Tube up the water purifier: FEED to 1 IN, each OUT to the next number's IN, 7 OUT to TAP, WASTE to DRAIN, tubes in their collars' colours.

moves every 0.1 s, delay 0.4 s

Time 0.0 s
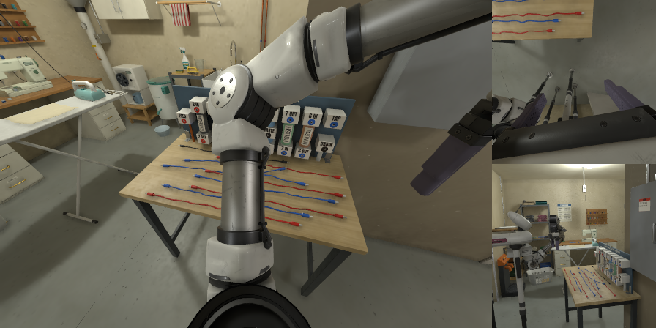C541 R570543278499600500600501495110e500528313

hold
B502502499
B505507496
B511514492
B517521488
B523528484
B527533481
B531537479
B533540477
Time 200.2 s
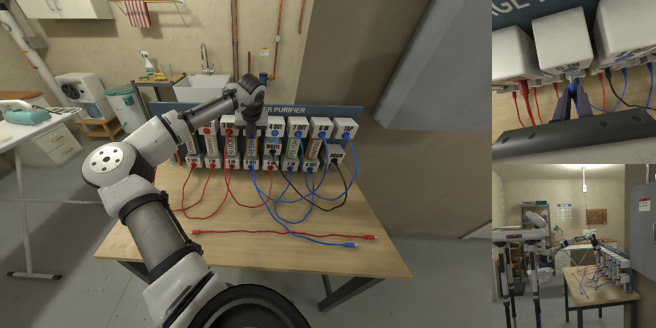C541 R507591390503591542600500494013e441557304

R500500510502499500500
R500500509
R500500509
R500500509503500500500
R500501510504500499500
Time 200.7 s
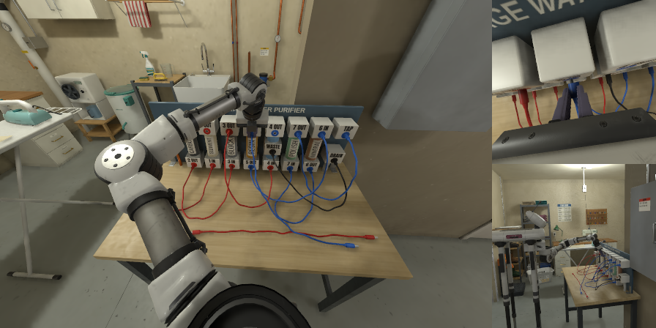C541 R508592394502591542600500494013e444558307

R500501509504500499500
R499501509
R500501510503500500500
R500501511
R500501512504500500500
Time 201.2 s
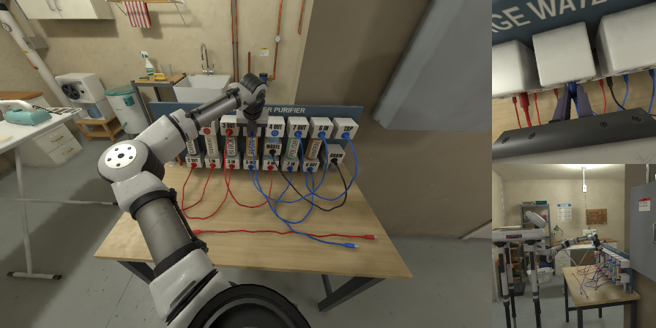C541 R508592395502590543600500494013e445559308

hold
R499501507503499499500e499497498
R500500501501499499500
R500499499500499500500
R500499498
R500499498
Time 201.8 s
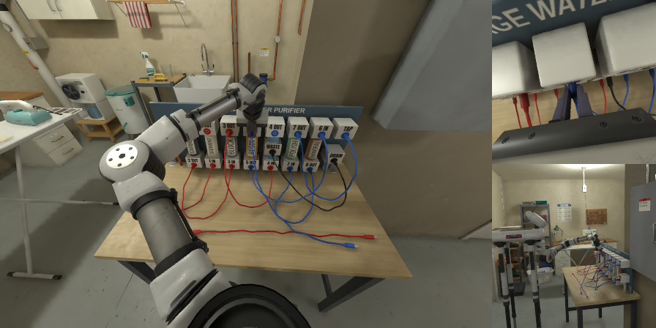C541 R508592396503590543600500493013e445559308

hold
hold
R500499500
hold
hold
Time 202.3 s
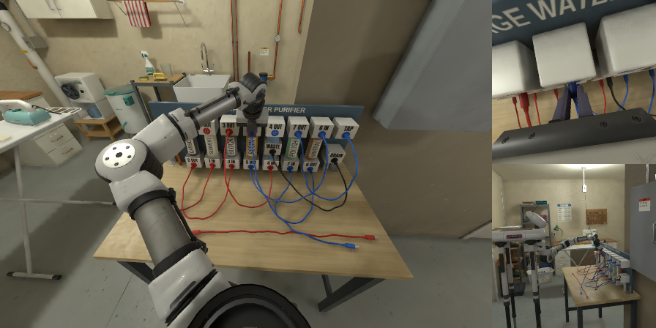C541 R508592395502590543600500494013e445558307

hold
R500500499500500500510
hold
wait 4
R500496497
R501488490
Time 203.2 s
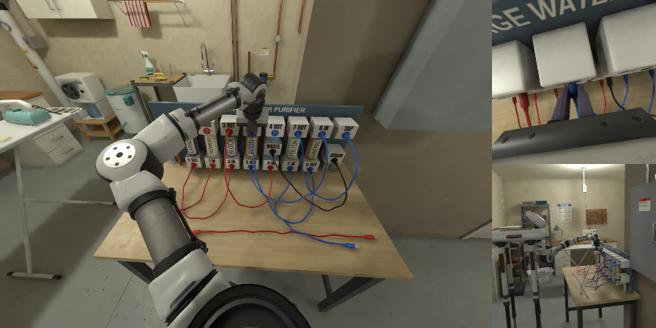C541 R508592395502590543600500494023e445558307

R505479481500503500500
R513472470500508500500
R521471463499514500500e494488489
R528475459499517500500e496489491
R532481458500519500500e497494494
R536489458500520500500e499499498
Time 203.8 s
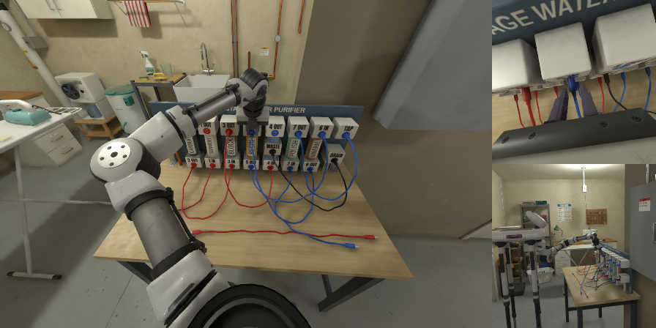C541 R509587391503590543600500493023e444556305

R538497458499520500500e501502502
R539506459499519500500e502506505
R538513460499519499500e502510507
R537519461500519499500e504512509
R536522462500519500500e505513511
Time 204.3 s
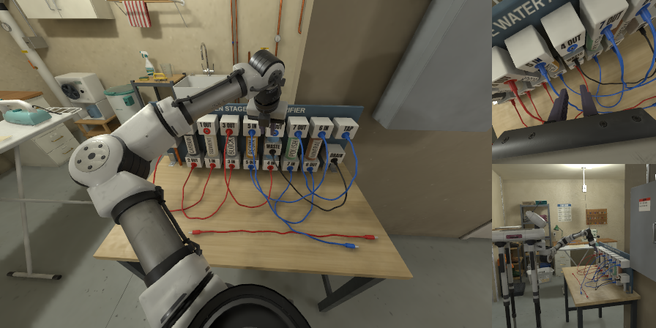C541 R522576371515590540593501464023e442552301

R536526463500519500500e508514513
R536528465499520500500e511515515
R535531467499519500500e512517516
R534533469500519500500e514518517
R533535470500519500500e514519517
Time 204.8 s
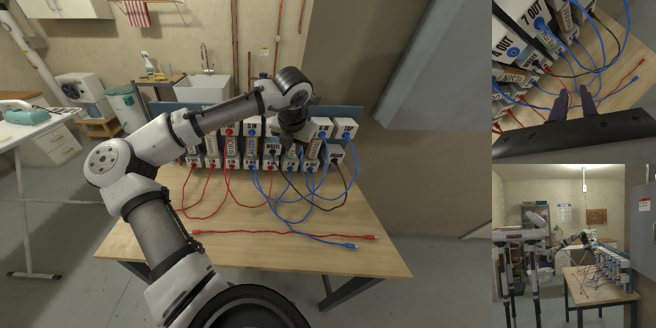C541 R541583350527590533577500436023e443556305

R532536471500519500500e516519517
R532537472499519500500e519521518
R532538472500519499500e520522517
R531539473500519500500e523521517
R530540474500519500500e524521516
